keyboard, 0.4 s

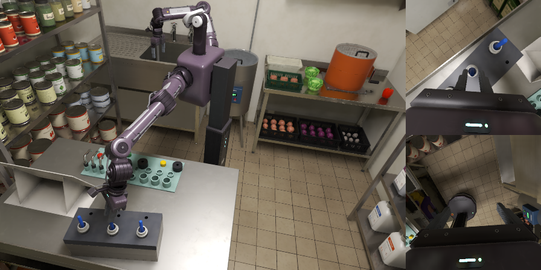R -270 755 1826, 0 100 0, 44 0 90, 110. L -298 875 577, -27 94 -21, -60 1 80, 26. Base. Camera 1109, 4 63 78, 100 -6 0

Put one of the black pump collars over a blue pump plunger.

L> a1 f2 w61 e9 l2 z40
